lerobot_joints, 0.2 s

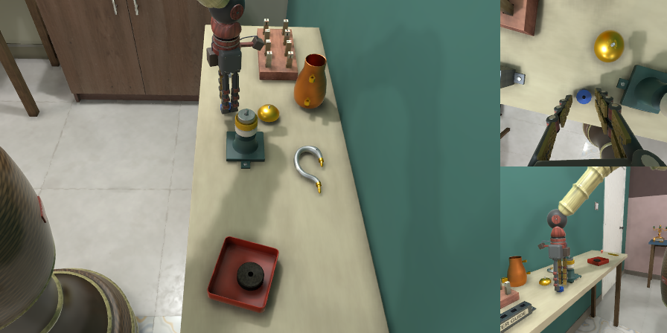R joints -12 49 14 76 0 42 -161, 712 149 41, -1 0 -100, -12 -99 0, 49. Torso joints 262. Camera 374 -632 799, 30 55 -78, 90 -43 4
{"j1.pos": -12.3, "j2.pos": 49.2, "j3.pos": 13.5, "j4.pos": 75.7, "j5.pos": 0.2, "j6.pos": 41.6, "j7.pos": -161.2, "grip.pos": 37, "t1.pos": 261.6}

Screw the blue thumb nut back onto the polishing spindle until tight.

{"j1.pos": -12.2, "j2.pos": 50.2, "j3.pos": 13.9, "j4.pos": 75.2, "j5.pos": 0.2, "j6.pos": 40.6, "j7.pos": -161.2, "grip.pos": 37, "t1.pos": 261.6}
